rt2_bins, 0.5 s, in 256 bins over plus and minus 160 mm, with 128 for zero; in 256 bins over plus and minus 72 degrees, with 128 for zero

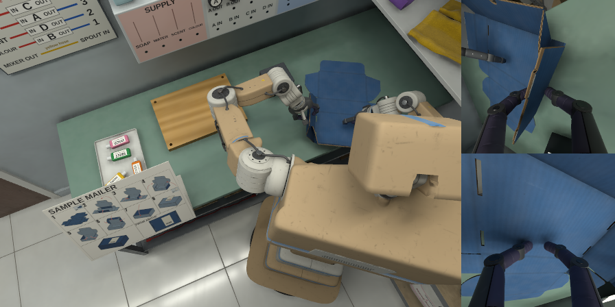R 487 -34 22, 20 29 -94, -42 89 19, 18, tips 0 -17 145, 0 18 147. L 438 147 87, 24 -42 -87, -44 76 -49, 21, tips 0 19 146, 0 -18 147. Base. Camera -218 246 1173, 35 14 -93, 27 -96 -4

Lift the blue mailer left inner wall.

0 128 128 128 128 128 128 193 128 128 128 128 128 128 131 100 136 145 137 115 217 128 127 128 128 128 128 128 128 128
